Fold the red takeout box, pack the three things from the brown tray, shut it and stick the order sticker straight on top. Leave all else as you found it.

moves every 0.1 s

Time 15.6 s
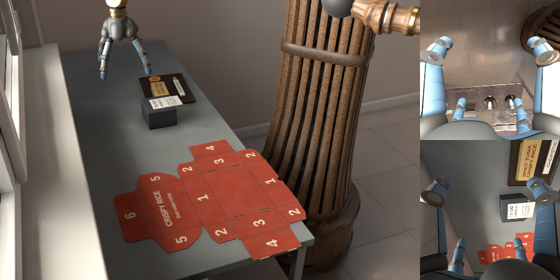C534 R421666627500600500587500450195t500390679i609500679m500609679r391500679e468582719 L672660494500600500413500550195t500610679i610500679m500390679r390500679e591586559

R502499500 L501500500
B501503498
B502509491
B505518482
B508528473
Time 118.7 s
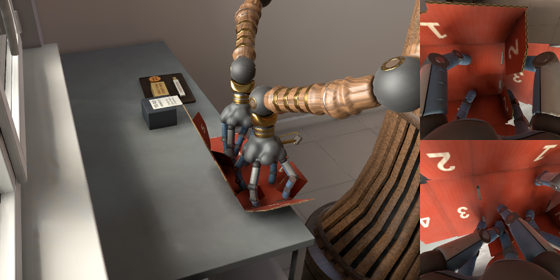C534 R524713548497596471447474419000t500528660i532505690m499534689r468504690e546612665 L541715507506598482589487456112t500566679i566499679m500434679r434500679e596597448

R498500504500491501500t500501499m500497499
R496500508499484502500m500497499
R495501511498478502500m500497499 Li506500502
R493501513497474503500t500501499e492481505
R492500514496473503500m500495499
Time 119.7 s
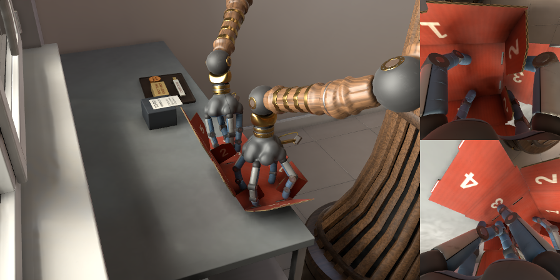C534 R514712563511592461534460415000t500527660i532505690m499533688r468504690e544600674 L541715507506598483589487456112t500566679i566500679m500434679r434500678e596597448

R490498511495482505500t500502498m500500499e502499505
R494498507497489504500m500501500
R498499503499495502500t500495504m500499500 Lr501500500
hold
Rt500502499m500497500 Lm503489502r501500501
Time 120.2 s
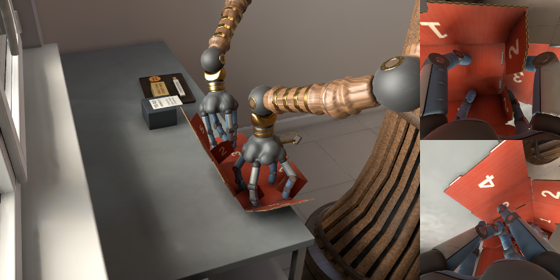C534 R512712565513591460548459423000t500524662i532505690m499533688r468504690e544599676 L541715507506598483589487456112t500566679i566500679m500434679r434500678e596597448

Rm500497500
R501499505t500503498m500496500
R500497518m500499500
R503496528502504499500t500501500m500497500
R513497531505513496500e507488521 Li508501502
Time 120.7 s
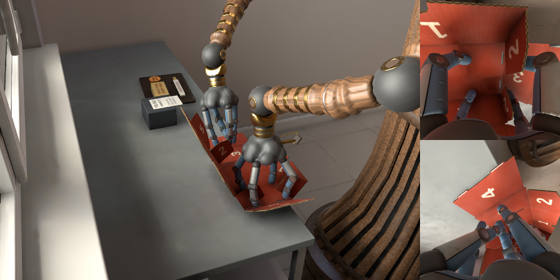C534 R512711573512591461546460421000t500527661i532505690m499533689r468504690e547598682 L541715507506598483589487456112t500566679i566500679m500434679r434500679e596597448

R522498528509521493500m500496499e509493519
R527498523511526493500t500503497m500498500e519511520
R531499519512528493500e525524518 Lm502488501
R532499518513529494500e522521513 Lr500500499
R533500516512531494500t500502498m500498499e518516510
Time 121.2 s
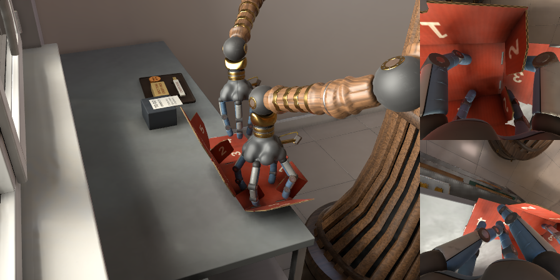C534 R527710586508596474497474403000t500527661i532505690m499535690r468504690e558602694 L541715507506598482589487456112t500566679i566500679m500434679r434500679e596597448

R536501512509532495500t500501499m500499499e520517511 L503509499
R538501508506532496500m500499499
R540501505504533496500m500502501 Lr501499500
R540501503503533496500m500503502
R540502502502533496500m500502501 Li508501501m503487501
